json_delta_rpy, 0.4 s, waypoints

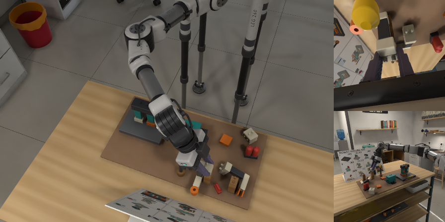R 852 194 115, 0 50 -87, -100 -1 0, 27. Base. Camera 1264 283 1025, -51 -26 -82, -39 92 -5

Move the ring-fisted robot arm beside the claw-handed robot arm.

{"arm": {"position": {"x": -2.1, "y": 2.5, "z": -4.5}, "rotation": {"roll": 0.0, "pitch": 0.6, "yaw": -1.1}, "grip": 0.00}, "base": {"forward": 0.0, "left": -0.1, "turn_left": 0.0}}
